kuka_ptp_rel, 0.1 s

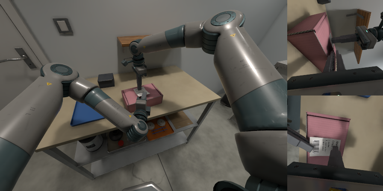R joints 116 17 -122 81 -61 73 -49, 680 -103 87, 0 0 -100, 98 19 0, 0. L joints 96 0 -121 126 1 -103 -148, 589 -119 96, 94 -32 -12, 11 -4 99, 9. Torso joints 530. Base. Camera 138 -18 485, 75 -16 -65, -21 -98 0

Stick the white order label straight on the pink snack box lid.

L: GRIP(9.4)
